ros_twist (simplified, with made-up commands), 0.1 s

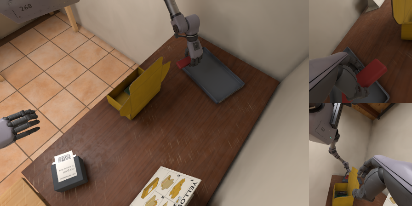R 323 -245 1147, -29 71 -64, 31 70 64, 40, tips 15 19 125, 23 75 126, 5 74 125, -13 74 122, -34 75 109. L 299 566 888, -16 8 -98, -97 18 18, 43, tips 15 -15 124, 23 -74 126, 5 -72 125, -13 -71 122, -32 -68 109. Base. Camera 781 -90 1769, -37 32 -87, 59 80 5

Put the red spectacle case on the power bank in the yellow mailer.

right_twist: {linear: {x: 0.000, y: 0.000, z: 0.000}, angular: {x: 0.00, y: 0.00, z: 0.00}}
right_gripper: {position: 0.040}
right_thumb: {thumb_x: 0.000, thumb_y: 0.000, thumb_z: 0.000}
right_index: {index_x: 0.000, index_y: 0.000, index_z: 0.000}
right_middle: {middle_x: 0.000, middle_y: 0.000, middle_z: 0.000}
right_ring: {ring_x: 0.000, ring_y: 0.000, ring_z: 0.000}
right_little: {little_x: 0.000, little_y: 0.000, little_z: 0.000}
left_twist: {linear: {x: -0.126, y: -0.181, z: 0.034}, angular: {x: 0.14, y: 0.46, z: -0.25}}
left_gripper: {position: 0.028}
left_thumb: {thumb_x: 0.000, thumb_y: 0.000, thumb_z: 0.000}
left_index: {index_x: 0.000, index_y: 0.000, index_z: 0.000}
left_middle: {middle_x: 0.000, middle_y: 0.000, middle_z: 0.000}
left_ring: {ring_x: 0.000, ring_y: 0.000, ring_z: 0.000}
left_little: {little_x: 0.000, little_y: 0.000, little_z: 0.000}
cmd_vel: {linear: {x: 0.000, y: 0.000}, angular: {z: 0.00}}
